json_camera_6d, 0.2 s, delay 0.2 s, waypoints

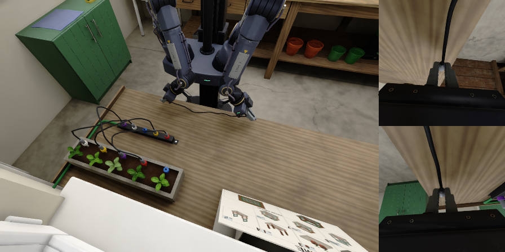R -137 -146 973, -55 28 79, -34 78 -52, 12. L 304 -45 869, 65 56 51, 29 -81 52, 12. Base. Camera 776, -6 -54 -84
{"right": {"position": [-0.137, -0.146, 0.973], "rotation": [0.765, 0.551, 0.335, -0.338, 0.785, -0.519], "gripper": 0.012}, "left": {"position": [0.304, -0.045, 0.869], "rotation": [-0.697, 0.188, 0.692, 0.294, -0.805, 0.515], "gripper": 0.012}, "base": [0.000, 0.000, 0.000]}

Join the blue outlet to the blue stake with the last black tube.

{"right": {"position": [-0.150, -0.156, 0.920], "rotation": [0.791, 0.598, 0.128, -0.439, 0.702, -0.561], "gripper": 0.000}, "left": {"position": [0.259, -0.061, 0.788], "rotation": [-0.823, 0.159, 0.545, 0.225, -0.790, 0.571], "gripper": 0.000}, "base": [0.000, 0.001, 0.000]}
